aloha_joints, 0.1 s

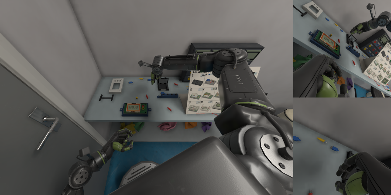R joints 94 49 -111 86 63 -61 86, 587 -316 106, -4 15 -99, 81 -57 -12, 10, tips 15 35 123, 24 59 125, 6 60 124, -10 40 64, -21 40 58. L joints -18 19 -25 132 57 -50 48, 258 -46 116, -27 -94 -19, -94 22 25, 10, tips 17 -29 106, 18 -65 108, 6 -43 74, -10 -40 66, -21 -39 60. Torso joints 430. Base. Head -25 49. Camera 92 -34 596, 59 -27 -76, -42 -91 0
[-0.306, 0.338, -0.429, 2.306, 0.993, -0.866, 0.836, 0.10, 0.017, -0.029, 0.106, 0.018, -0.065, 0.108, 0.006, -0.043, 0.074, -0.010, -0.040, 0.066, -0.021, -0.039, 0.060, 1.645, 0.847, -1.939, 1.499, 1.102, -1.069, 1.503, 0.10, 0.015, 0.035, 0.123, 0.024, 0.059, 0.125, 0.006, 0.060, 0.124, -0.010, 0.040, 0.064, -0.021, 0.040, 0.058, 0.430, 0.000, 0.000, 0.000, -0.436, 0.864]

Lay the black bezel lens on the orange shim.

[-0.306, 0.338, -0.429, 2.306, 0.993, -0.866, 0.837, 0.10, 0.017, -0.029, 0.107, 0.017, -0.065, 0.108, 0.006, -0.044, 0.074, -0.010, -0.040, 0.066, -0.022, -0.039, 0.060, 1.650, 0.880, -1.965, 1.417, 1.081, -0.980, 1.359, 0.15, 0.015, 0.032, 0.125, 0.024, 0.062, 0.125, 0.006, 0.062, 0.125, -0.010, 0.040, 0.067, -0.021, 0.039, 0.059, 0.430, 0.000, 0.000, 0.000, -0.434, 0.863]
